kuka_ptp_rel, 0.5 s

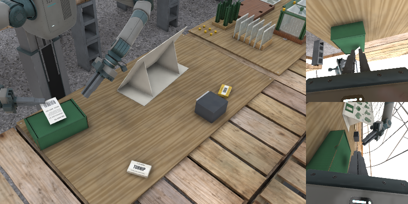R joints 0 104 -72 124 -119 -58 -86, 373 -415 142, 77 63 -12, 23 -9 97, 0. L joints 90 2 -103 82 131 -38 -55, 520 -287 166, -27 -72 -64, 93 -37 3, 13. Torso joints 761. Base. Camera 1313 -1022 1083, -38 63 -68, 85 53 2

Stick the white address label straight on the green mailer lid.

R: PTP_REL {A1 -0.30, A2 -2.76, A3 -0.08, A4 -2.44, A5 -1.89, A6 -0.50, A7 -1.16}
R: GRIP(0.0)
L: PTP_REL {A1 -1.81, A2 -8.39, A3 -1.30, A4 -6.05, A5 -1.25, A6 2.46, A7 2.10}
